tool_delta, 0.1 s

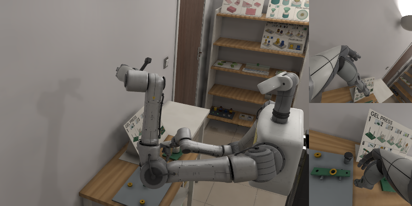R 74 1141 1548, -16 98 -15, -69 0 73, 42, tips 14 22 134, 26 80 135, 7 80 135, -11 44 72. L -63 485 1257, 39 45 80, 85 16 -50, 104, tips 9 10 133, 25 -112 135, 7 -113 135, -11 -113 131. Base. Camera 1252, 1 44 90, 100 -3 0

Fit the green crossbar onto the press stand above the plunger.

R531495520503491483501t500500500i500500500m500500500r500500500 L500500500500500500500
